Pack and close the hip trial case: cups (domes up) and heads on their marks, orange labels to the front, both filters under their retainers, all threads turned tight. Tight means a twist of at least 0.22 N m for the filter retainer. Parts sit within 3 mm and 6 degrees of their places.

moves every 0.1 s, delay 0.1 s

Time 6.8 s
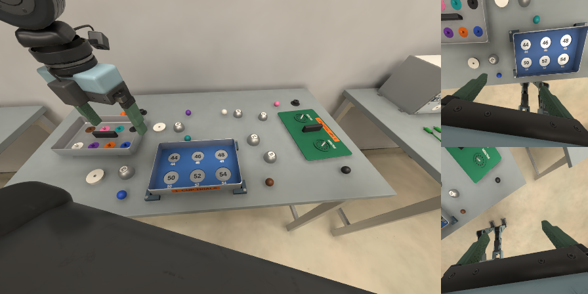C551 R616535277499600501597501476110e631497203 L443558311500600499597500476110e375501274

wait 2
L498500501500499500500
L495499504501498499500
L492498506501497499500
L489497508501496498500e493504493
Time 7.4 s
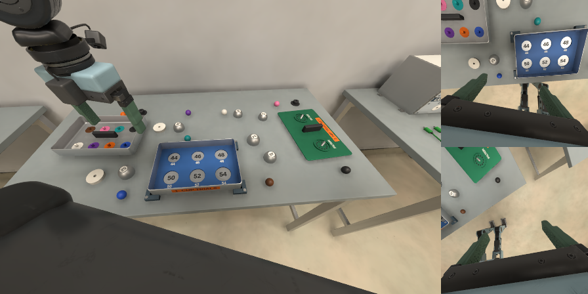C551 R616535277499600501597501476110e631497203 L442558312501600500598499478110e374502273

L486497510502496498500e491504490
L482497511502495497500e490507489
L479498512502493497500e488510488
L477498513502492496500e487512487
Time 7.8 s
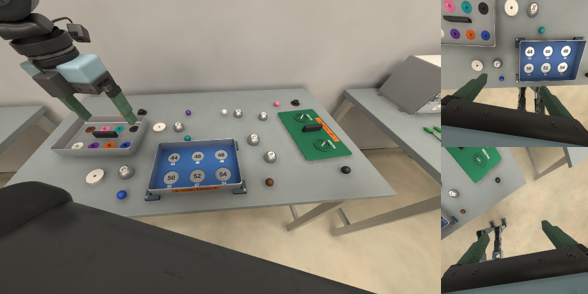C551 R616535277499600501597501476110e631497203 L435556316505600502599496486110e371504269

L474499514502492496500e486514487
L472501514502492495500e486518487
L471504514502492495500e486521487
L470507514502492494500e487523488
